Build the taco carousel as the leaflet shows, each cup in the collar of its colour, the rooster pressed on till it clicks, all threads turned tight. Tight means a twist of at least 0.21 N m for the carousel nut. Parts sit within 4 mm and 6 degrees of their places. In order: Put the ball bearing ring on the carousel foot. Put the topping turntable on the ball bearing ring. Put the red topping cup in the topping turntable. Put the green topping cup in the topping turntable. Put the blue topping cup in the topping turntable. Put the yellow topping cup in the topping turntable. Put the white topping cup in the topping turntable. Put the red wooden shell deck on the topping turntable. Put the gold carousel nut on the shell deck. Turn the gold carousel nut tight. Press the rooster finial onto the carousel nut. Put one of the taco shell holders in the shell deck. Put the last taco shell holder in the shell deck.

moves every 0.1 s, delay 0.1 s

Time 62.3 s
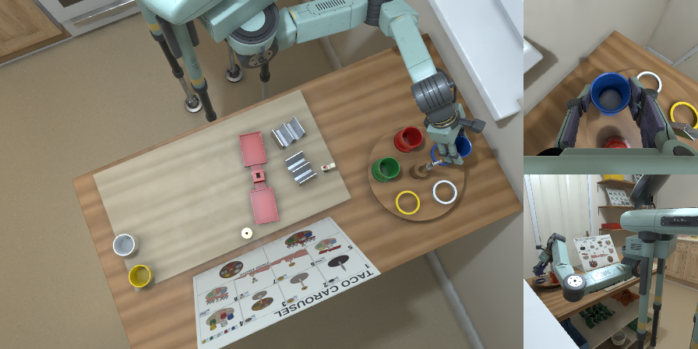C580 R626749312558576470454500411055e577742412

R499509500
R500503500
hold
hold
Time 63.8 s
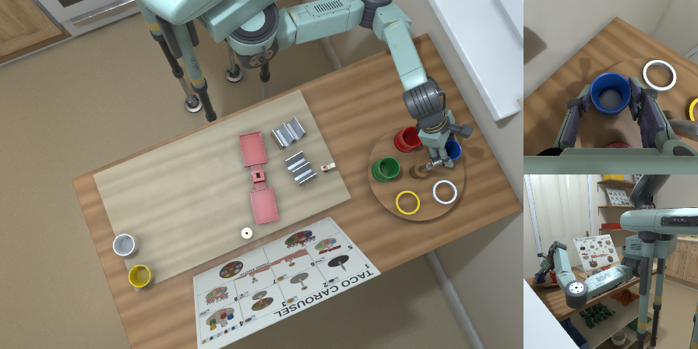C580 R626758312558576470454500411055e576746413

R500501500
hold
hold
R500501500501500500514
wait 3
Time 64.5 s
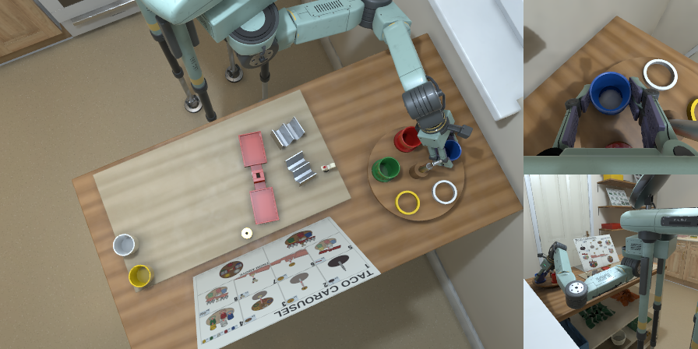C580 R626758312558576470454500411064e576746413

hold
hold
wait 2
R497495502
R492489504
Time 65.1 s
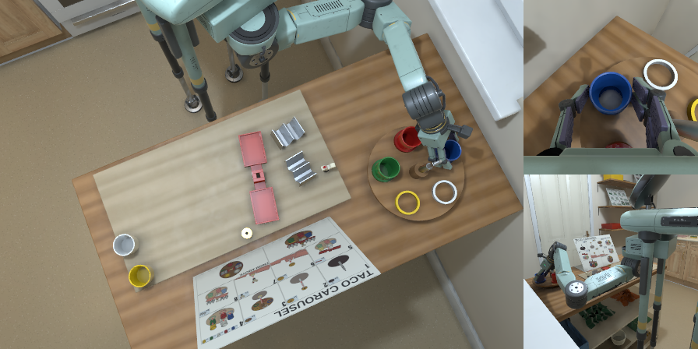C580 R625758312558576470454500411069e576746413

R485480508
R479473510
R471467510500501500500
R462465508
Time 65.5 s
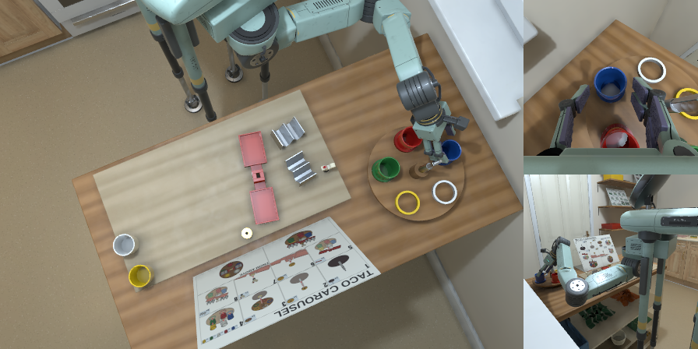C580 R618749316558576470454500411069e576743415

R454468504500503500500e499473505
R450474499500504501506e497465506
R446479495500505501500e494455506
R444484492500506501500e496463501
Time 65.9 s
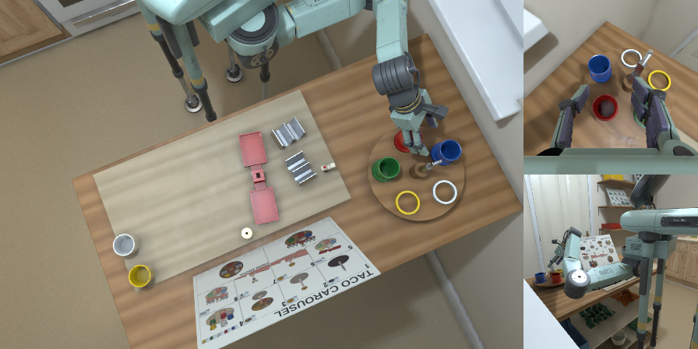C580 R599737317557576467450500413071e575732417

R443488490500507500500e499472492
R443491488500508501500e497468492
R443493486501508501500e497464487
R443495485501507501500
